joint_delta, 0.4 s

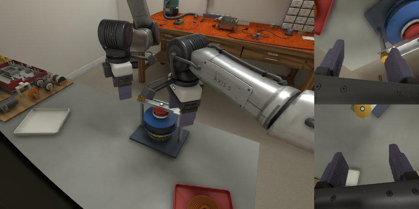R joints -27 2 -33 136 -14 -112 53, 173 -88 204, 0 0 -100, 45 89 0, 70. L joints 36 38 -104 140 27 -95 -108, 144 122 203, 0 0 -100, -54 -84 0, 70. Torso joints 755. Base. Camera 494 321 531, -62 -50 -61, -64 77 2

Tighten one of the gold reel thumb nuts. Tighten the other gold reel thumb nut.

R544515533495549476447500 L520530535492538524508500 B500500500
